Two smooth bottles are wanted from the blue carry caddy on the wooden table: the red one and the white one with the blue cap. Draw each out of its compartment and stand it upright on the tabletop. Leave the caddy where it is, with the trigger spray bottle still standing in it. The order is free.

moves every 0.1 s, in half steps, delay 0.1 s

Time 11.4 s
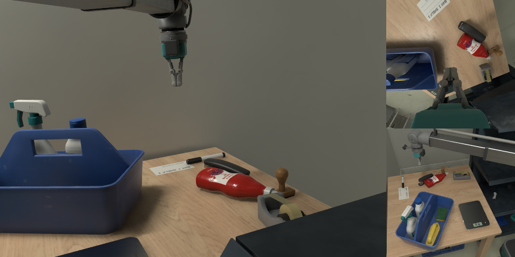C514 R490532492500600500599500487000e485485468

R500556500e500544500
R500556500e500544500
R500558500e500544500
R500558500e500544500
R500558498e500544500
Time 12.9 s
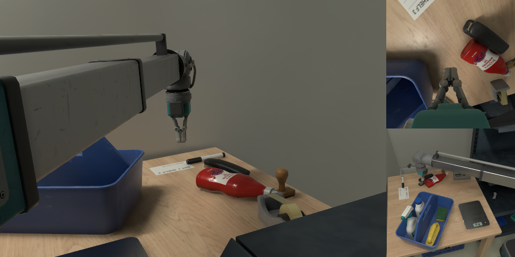C514 R490570492500600500599500487000e485522468

R500552500e500544500
R500544500e500544500
R500532500e500532500
R500516500e500516500
hold
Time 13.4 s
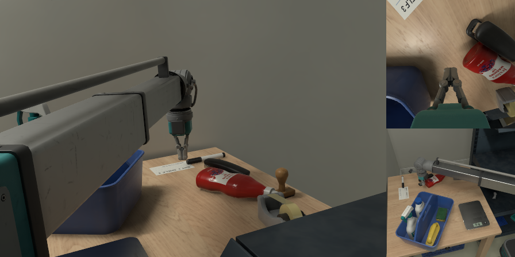C514 R490580492500600500599500487000e485532468

hold
R502500498500498500540
R514500490500490500500
R532500481500480500540
R550498470500470500540
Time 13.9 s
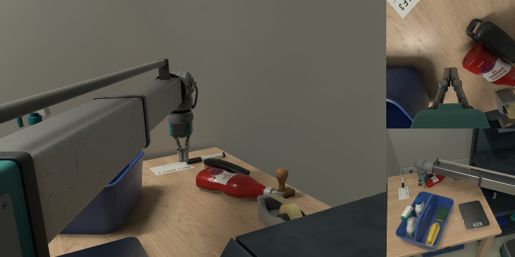C514 R492581491500600500600499492005e488532466

R561498462500464500540
R564498458500464500540
R566498459500464500540
R566500461500464500535
R566500459500462500500
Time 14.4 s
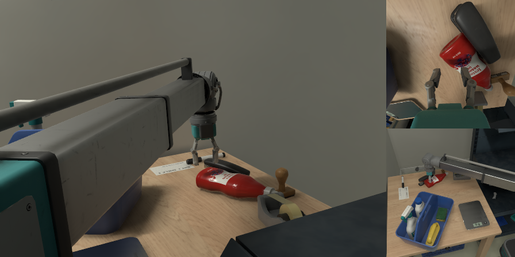C514 R508580480500600500597500524048e504532455

R566500459500462498500
R566500461500464498500
R566500461500464500500
R566500461500464500500
R557500465500464500500
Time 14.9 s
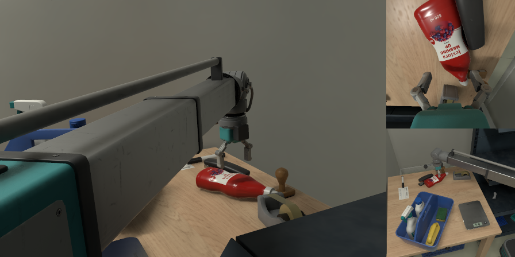C514 R526580469500600500583500555070e519532445

R546500471500464498500
R532500479500470498500
R523500486500476500500
hold
R502500498498496500500
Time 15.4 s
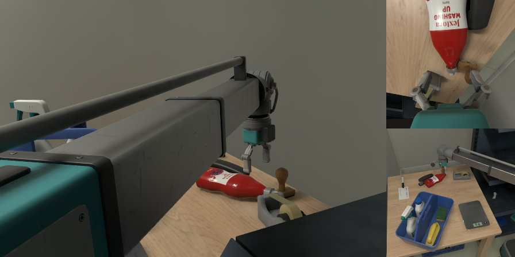C514 R536580463500600501565499576070e527532440

hold
R500500500
hold
R500510500e500510498
R500526500e500526498
R500544500e500540498
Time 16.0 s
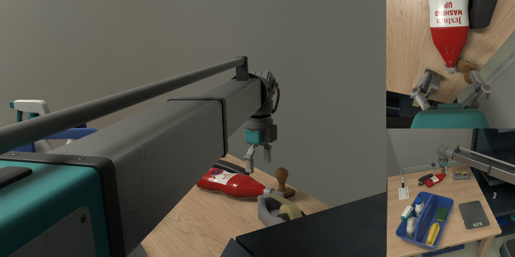C514 R536582463500600500565500576070e527534440

R500554500e500544498
R500558500e500546498
R500556500e500544498
R500548500e500544498
R500534500e500536498
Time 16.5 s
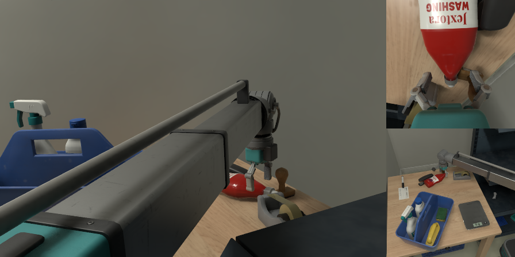C514 R536594463500600500565500576070e527547440

hold
hold
hold
hold
hold
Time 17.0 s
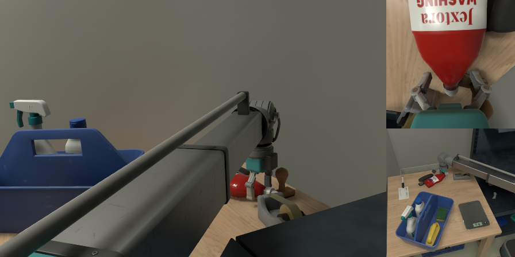C514 R536597463500600500565500576070e527548440

R500500500500500500471
hold
hold
hold
hold
hold
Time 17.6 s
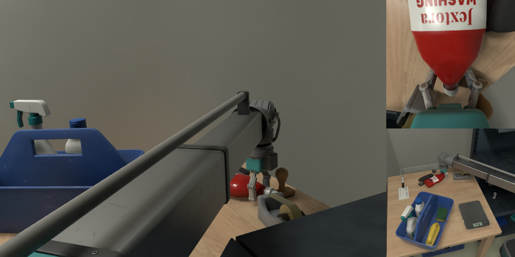C514 R536597463500600500565500576043e527548440

hold
R498500500500500500496
hold
hold
R500500500
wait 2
R487500496500504500500
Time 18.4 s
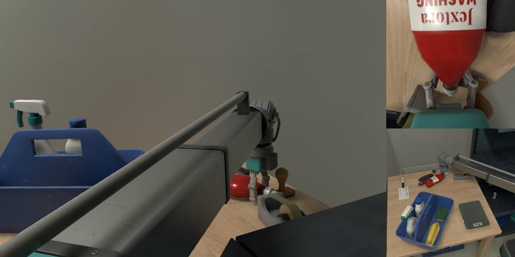C514 R536597463500600500565500576043e527548440

R473500489500510500500
R458500483500514500500
R451500479500516500500
R445500478500516500500
R445500480500516500500
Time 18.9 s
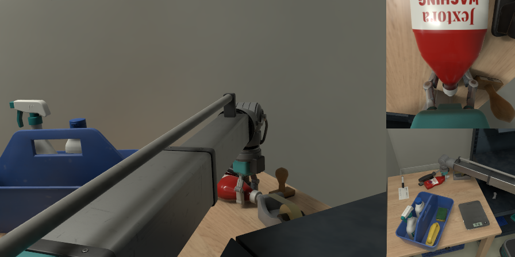C514 R525597459500600500574500567043e517548436

R445500478500516500500
R447500479500516500500
R452500482500516500500
R460500485500516500500
R473500489500514500500
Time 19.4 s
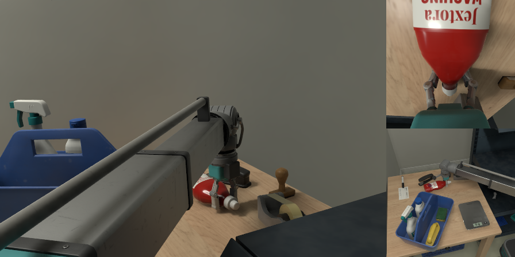C514 R512597454501600500584499555042e505548430

R481500493500510500500
hold
R496500499
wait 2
R500500498502502500514
R501500496502504502500
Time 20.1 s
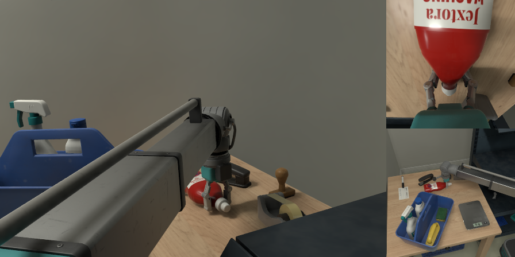C514 R510597453501600500586499551042e502548429

R506500489500506500500
R509500485500508500509
R507500483500510500500
R507500483500508500500
R507500485500506500500
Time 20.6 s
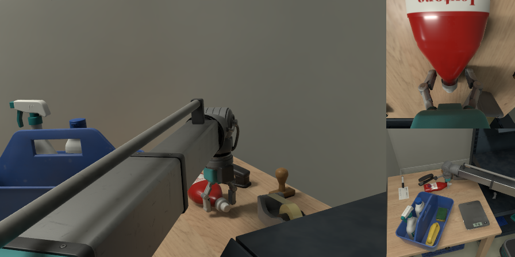C514 R511597450500600501590499544054e504548425

R506500489500506500500
R505500495
R502500498500502500497
hold
hold
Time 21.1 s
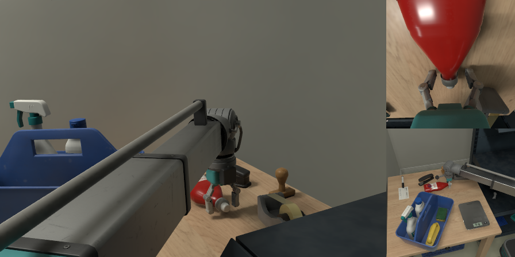C514 R512597448500600501591499541053e505548424

hold
hold
R500500500500500500460
R500500500500500500460
R498500500500500500460
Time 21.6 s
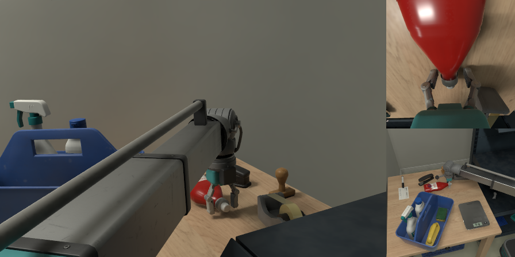C514 R512597448500600501591499541042e505548424

R498500500500500500460
R500500500500500500466
hold
hold
hold
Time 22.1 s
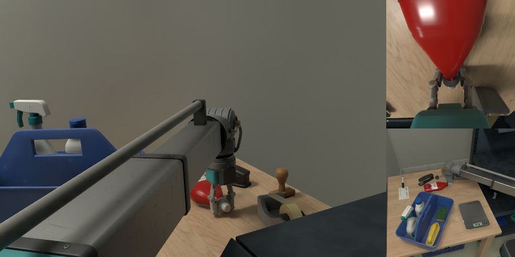C514 R512597448500600501591500541029e504548424

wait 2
R500498500
R500490500e500490500
R500478500e500478500
R500464500e500466500
R500454498e500458498
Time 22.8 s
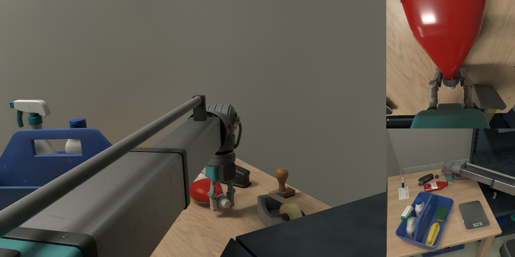C514 R512593448500600500591500541030e504544424

R500444498e500454498
R500438498e500456498
R500440500e500456498
R500440500e500456500
R500440500e500456500
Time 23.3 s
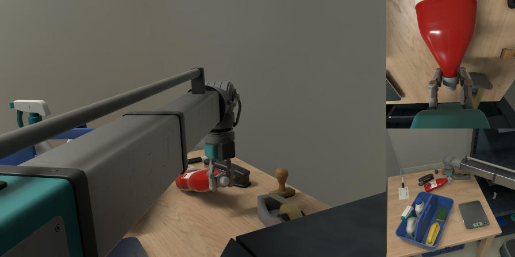C514 R512581448500600500591499541030e505532424

R498438500e500456498
R498440500e500456498
R500440500e500456498
R500438498e502456498
R500440498e500456498
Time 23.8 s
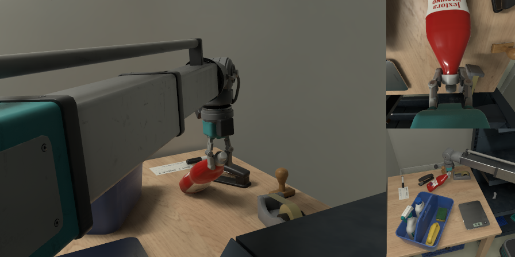C514 R512568448500600500591500541030e504519424

R500440498e500456498
R500438500e500456498
R500438500e500456498
R500438500e500456498
R498442500e501456496
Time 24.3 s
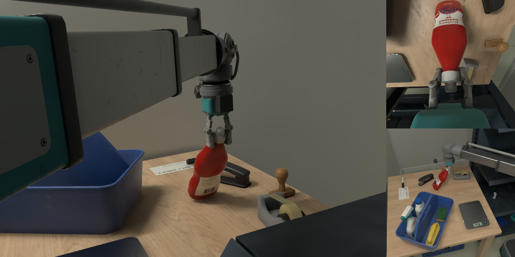C514 R512556448501600500591500541030e504507424

R498448498e501456496
R500458498e501462496
R500474500504500503500
hold
hold
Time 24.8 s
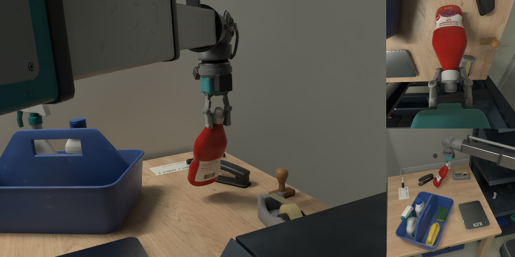C514 R512547448500600500591500541030e505499424

hold
hold
R496498501494500497500
R493498505485500491500
R488496510478500488500
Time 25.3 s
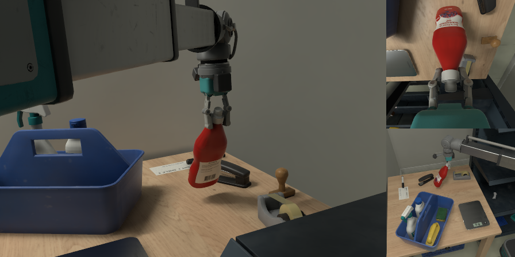C514 R511548448503600495591499541030e503499427

R484492511474500487500
R483488513471500489500
R486486512471500489500
R486482512474500487500
R488480508474500487500
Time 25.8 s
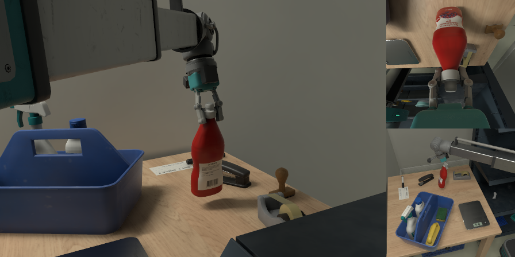C514 R508544452515594468591500541030e495499443

R491480505477500490500
R493486505483500493500
R496490501490500496500
R500496500
hold
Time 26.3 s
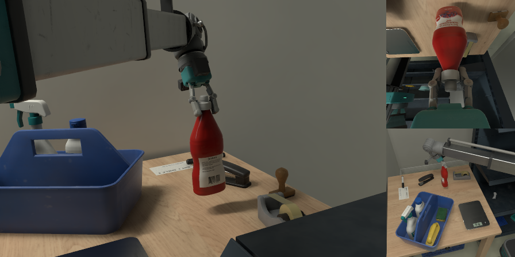C514 R506541453520587456591500541030e491498450

R500500500500500498500
hold
hold
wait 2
R500498498
hold
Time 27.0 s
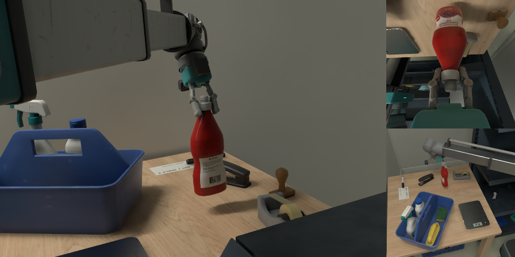C514 R506541453521587455591500541030e491499450

hold
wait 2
R500508500e499514504
R498526500e500528502
R498540500e500540500
R500544500e500544500
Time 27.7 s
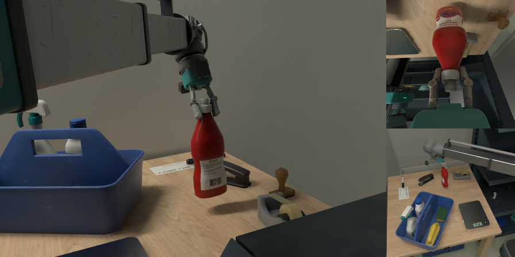C514 R506545453521587455591500541030e491504450

R500538500e499542504
R500524500e499528504
Re500512502
hold
hold
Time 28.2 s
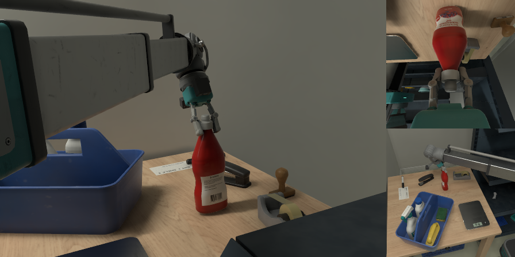C514 R506552453521587455591499541030e491509450

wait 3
R500500500
R500504500e500508502
R498506500e499512504
R498508500e498512502
R500506498e500512502
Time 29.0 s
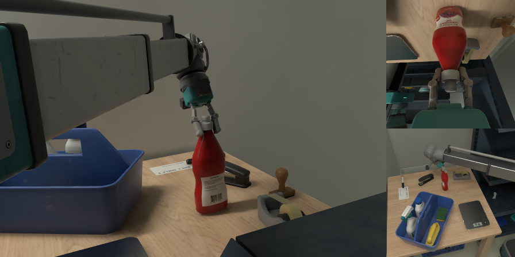C514 R506553453521587455591500541030e491511450

R500506498e500512502
R500496502e498498502
Re498496500
hold
R499496496
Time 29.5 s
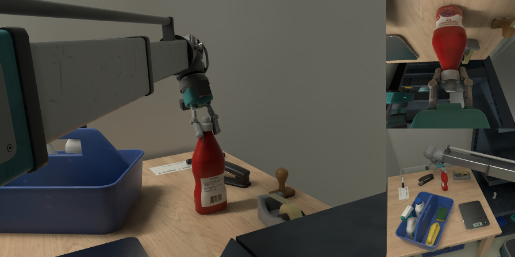C514 R506553453521587455591500541029e491510450

hold
R500502500500500500518
hold
hold
hold
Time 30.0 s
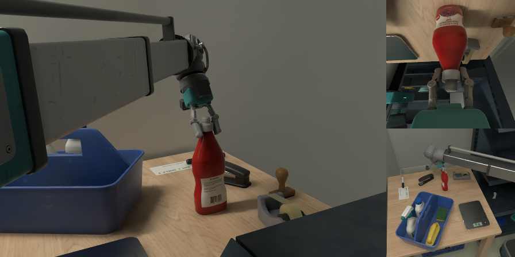C514 R506553452521587455591499541038e491511450

hold
hold
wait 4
R500498502
hold
hold
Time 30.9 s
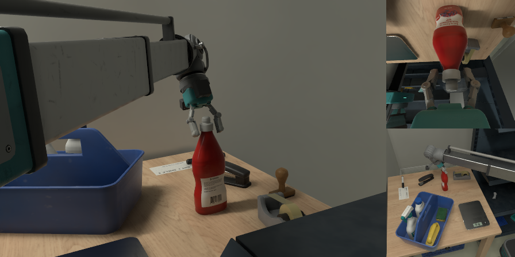C514 R506553453521587455591499541048e491510450

hold
R500496500
R500482500e500484500
R500466498e500466500
R500456498e500458500
R500458500e500458500
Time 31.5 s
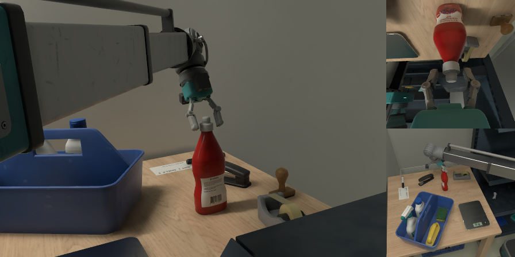C514 R506547453521587455591499541048e491505450

R500470500e500470502
hold
R500498500
hold
hold
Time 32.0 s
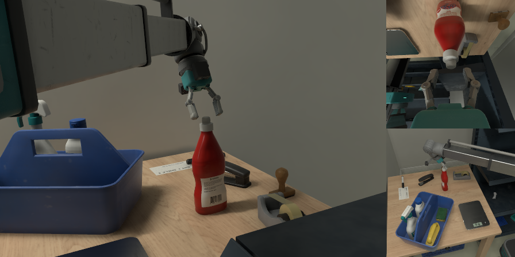C514 R506543453521587455591499541048e491501450

R486502520504506501522
R470508544510512504500
R447510562513514506500
R430510567515516507500
R416510565515518505500
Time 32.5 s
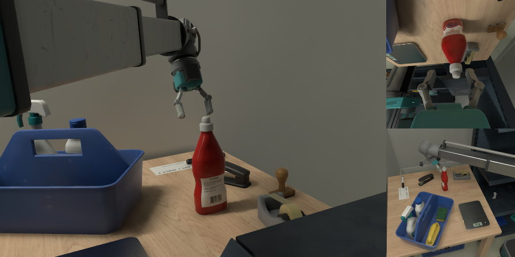C514 R496545464514591461595499532063e485501459

R409512557515518505500
R404510553517518505500
R404508549517518505500
R406508549515518505500
R406508549516518503500
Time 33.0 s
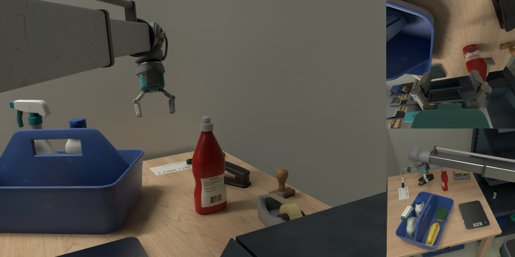C514 R471548479505596473599499515070e467501467

R402506548518518503500
R401504544518518503500
R401504536518518501500
R400504526516518501500
R405502508516520501500
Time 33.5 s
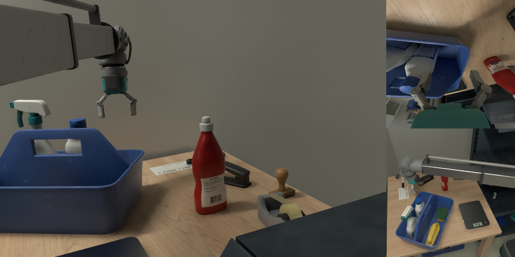C514 R444549490501599489600499498070e444501471

R417500496516518499500
R435500489514514498500
R451500488510512500500
R473500491506506501500
hold
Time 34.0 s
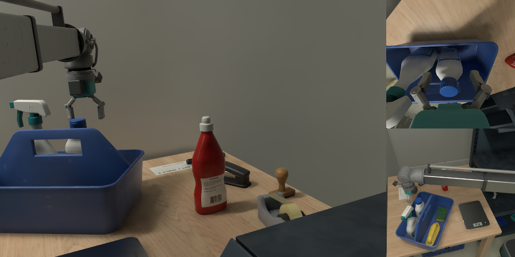C514 R429550488501600499599499486070e430501464

R500500500502500500500
hold
hold
R500500476
R498500453500500500488
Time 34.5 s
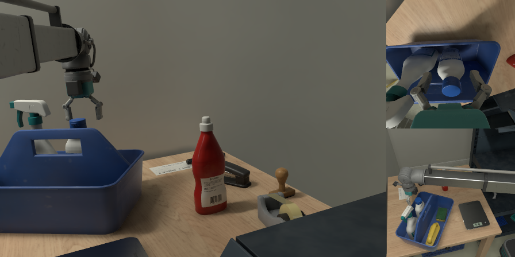C514 R429550486501600500599499486070e430501462

R498498451
R499500467
R500500486
hold
R500500500498500500460
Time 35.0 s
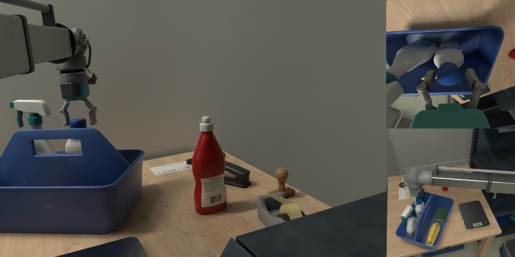C514 R428550479501600500599499486058e430501454

R500500500498500500460
R500500500500500500460
R500500500500500500460
R502500500500500500460
R502500500500500500490
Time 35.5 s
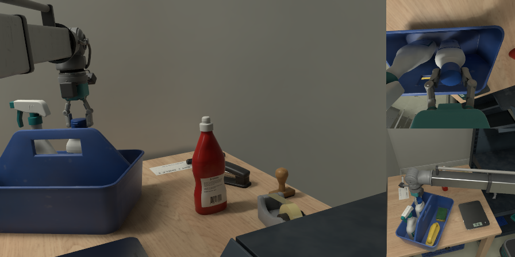C514 R428550479501600500599499486039e429501454

R502500500500500500490
R502500500500500500490
hold
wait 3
R500496500
R500486500e500486500
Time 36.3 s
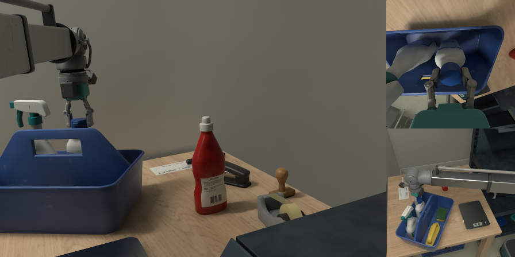C514 R428550479500600500599500486039e430501454

R500472500e500472500
R500456498e500462500
R500442498e500456500
R500434498e500454500
R500434498e500454500
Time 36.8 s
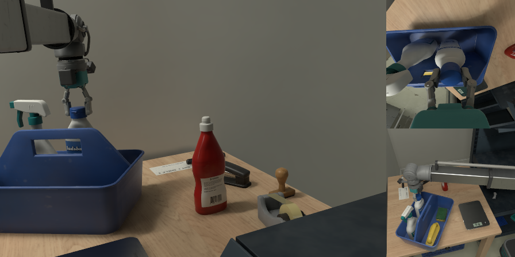C514 R428540479501600500599499486039e430491454

R500434500e500456500
R500434500e500456500
R500436498e500456500
R500438498e500456500
R500436498e500456500
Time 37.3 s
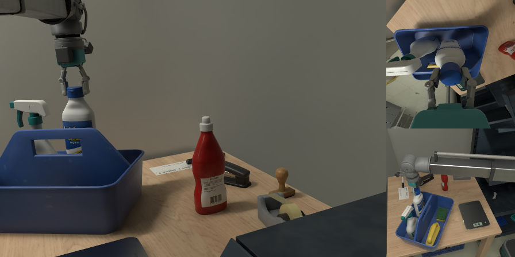C514 R428527479501600500599499486039e430478454

R500438498e500456500
R498446498e500456500
R498458500e500464500
Re500484500
hold
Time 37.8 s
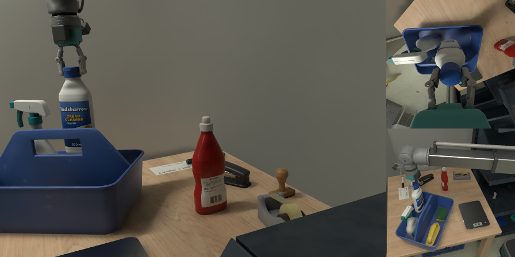C514 R428517479501600500599499486039e430468454

hold
R522498500
R546498502
R574498505
R588498505
